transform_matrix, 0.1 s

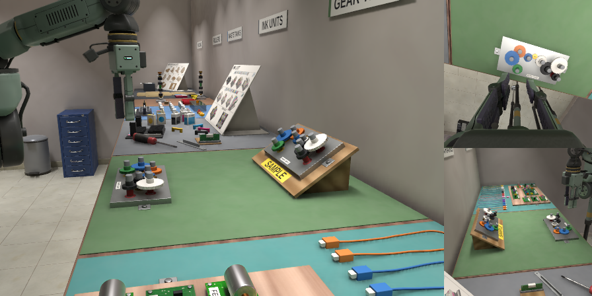R 446 226 990, 0 0 -100, 26 -97 0, 33. Base. Camera 484 -638 1102, 21 95 -23, 98 -21 0
matrix: 0.967 0.256 0.000 0.446 0.256 -0.967 -0.001 0.226 0.000 0.001 -1.000 0.990; gripper: 0.033
base: 0.000 0.000 0.000

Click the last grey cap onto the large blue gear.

matrix: 0.967 0.256 -0.008 0.441 0.256 -0.967 -0.006 0.219 -0.009 0.003 -1.000 0.999; gripper: 0.068
